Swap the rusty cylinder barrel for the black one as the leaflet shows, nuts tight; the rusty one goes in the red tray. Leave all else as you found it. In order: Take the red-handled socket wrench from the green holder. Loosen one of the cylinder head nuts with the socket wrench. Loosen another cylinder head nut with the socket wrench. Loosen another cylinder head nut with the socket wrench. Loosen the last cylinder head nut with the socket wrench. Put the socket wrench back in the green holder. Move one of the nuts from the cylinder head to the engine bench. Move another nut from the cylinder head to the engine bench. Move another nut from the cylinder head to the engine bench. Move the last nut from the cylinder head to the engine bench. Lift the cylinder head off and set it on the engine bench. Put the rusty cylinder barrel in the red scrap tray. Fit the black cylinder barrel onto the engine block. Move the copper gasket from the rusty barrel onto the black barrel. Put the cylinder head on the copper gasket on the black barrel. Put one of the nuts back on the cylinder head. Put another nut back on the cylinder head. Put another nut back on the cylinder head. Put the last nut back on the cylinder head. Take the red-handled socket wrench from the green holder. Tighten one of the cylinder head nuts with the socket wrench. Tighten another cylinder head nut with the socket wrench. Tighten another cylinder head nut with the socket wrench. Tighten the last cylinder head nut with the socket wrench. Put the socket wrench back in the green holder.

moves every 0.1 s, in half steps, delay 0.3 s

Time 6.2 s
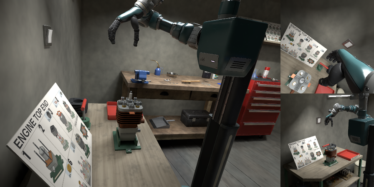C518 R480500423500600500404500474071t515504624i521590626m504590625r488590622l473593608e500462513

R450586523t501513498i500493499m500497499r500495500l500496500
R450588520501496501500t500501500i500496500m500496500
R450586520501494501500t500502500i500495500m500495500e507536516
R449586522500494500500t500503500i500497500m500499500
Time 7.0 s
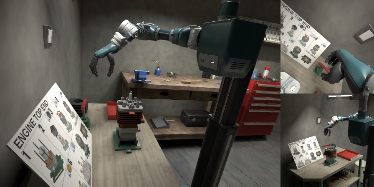C518 R457537433501600500406501466037t515521624i521573625m504574625r488574622l473576609e502482522

R449586522500494503500
R451584522500496503500
R456578520499496501500
R466558513500496500500
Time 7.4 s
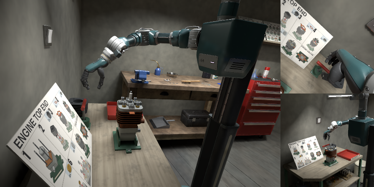C518 R446556438501600500408501462037t515521624i521573625m504573625r488574622l473576609e502490522

R477538508
R490516504
R500504500500500503500
hold
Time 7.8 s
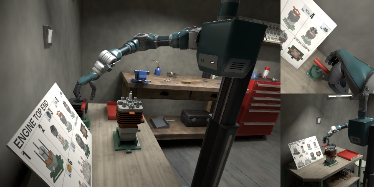C518 R436572442501600500409501458038t515520624i521574625m504573625r488574622l473576609e501497519

hold
hold
hold
hold
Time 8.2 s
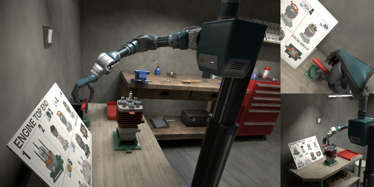C518 R435574443500600500409500458038t515520624i521574625m504573625r488574622l473576609e501498519

R506498497
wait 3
R501506499
R501514499
R501524499
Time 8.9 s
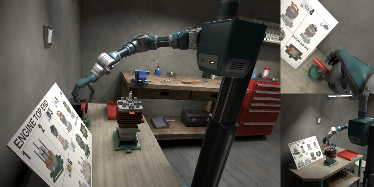C518 R435574443500600500409500458038t515520624i521574625m504573625r488574622l473576609e501498519

R501528499
R503530497
R504526499
R504516499
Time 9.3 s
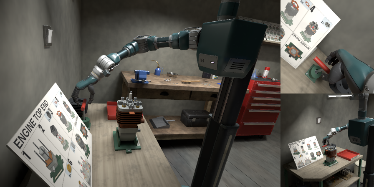C518 R435578443500600500409500458038t515520624i521574625m504573625r488574622l473576609e501500518

hold
hold
hold
Rt500505500i500495500m500495500r500495500l500494500
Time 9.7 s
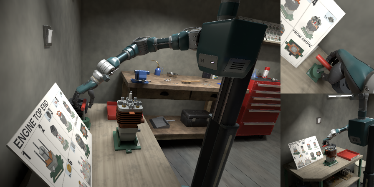C518 R435582443500600500409500458038t515520624i521574625m504573625r488574622l473576609e501503517

hold
Rt500505500i500495500m500495500r500495500l500495500
Rt500504500i500495500m500495500r500495500l500495500
Rt500504500i500495500m500495500r500495500l500495500
Rt500504500i500495500m500495500r500495500l500495500
Rt500504500i500495500m500495500r500495500l500495500
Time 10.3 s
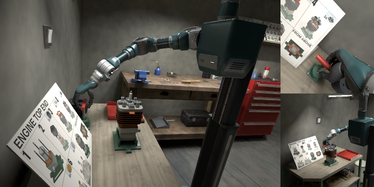C518 R435582443500600500409500458026t515526624i521567625m504567625r488568622l472569609e501503517

Rt500504500i500495500m500495500r500495500l500495500
Rt500504500i500495500m500495500r500495500l500495500
Rt500504500i500494500m500495500r500494500l500495500
Rt500504500i500494500m500495500r500494500l500495500
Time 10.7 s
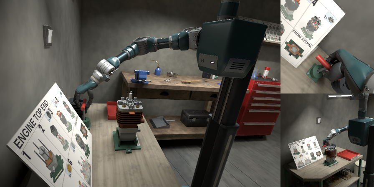C518 R435582443500600500409500458015t515531624i521561626m504561625r488561622l472563609e501503517

Rt500504500i500494500m500495500r500494500l500495500
Rt499500500i500499500m500495500r500495500l500495500
Rt500505498i500497498m500500499r500496500l501495500
Rt501511497i500495498m500500499
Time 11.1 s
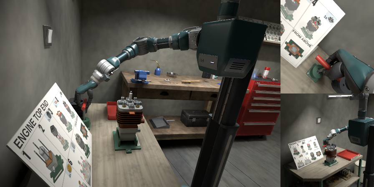C518 R435582443500600500409500458007t515533625i521556626m504555626r488554622l472556609e501503517

Rt501514495i500494497m500499498
Rt501512496i499495498m500497498
Rt500512496i499494498m500496498r500498499
hold
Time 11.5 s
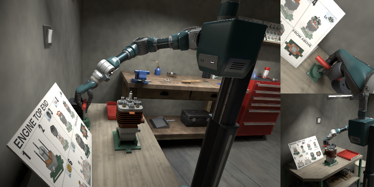C518 R435582443500600500409500458005t516535624i521554625m504555625r487551622l472552609e501503517

Rt500511497
Rl500499500
hold
R501496499
R501482499
R501466499
